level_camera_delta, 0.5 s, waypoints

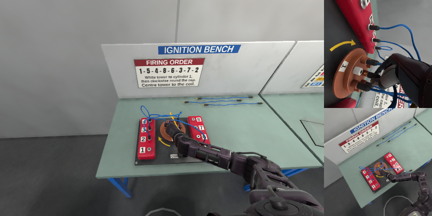R 72 613 427, 35 59 73, -89 -4 46, 5, tips 14 26 104, 13 50 106, 6 38 53, -9 36 47, -18 35 43. Base. Camera 1568, 0 72 70, 100 0 0

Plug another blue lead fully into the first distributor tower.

R498507499488500500495t498514495i502485494m500500500r500500500l500500500 B500500500
